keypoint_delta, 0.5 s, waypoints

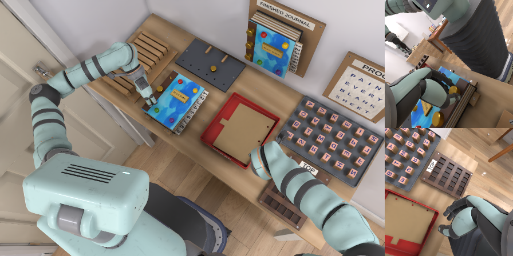R 75 868 230, -38 71 59, 39 70 -59, 20, tips 13 23 104, 20 56 105, 5 56 105. L -280 969 498, 1 100 -1, -59 1 81, 13, tips 19 -26 104, 20 -55 106, 4 -49 104. Base. Camera 1029, -12 92 36, 99 12 0

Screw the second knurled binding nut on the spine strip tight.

R499499498498497503502503498t500499500i500500500m500501500 L500500497509501491487501508t491475489i497517494m501506497 B500500500
